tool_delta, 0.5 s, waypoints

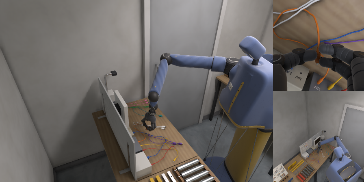R 65 1305 1316, -18 98 1, 77 15 -62, 3, tips 0 -14 159, 15 9 160, -15 12 159. Base. Camera 1389, -2 56 83, 100 3 0

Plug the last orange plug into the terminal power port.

R438470540513508547497t500517488i500488493m500486492 B500500500
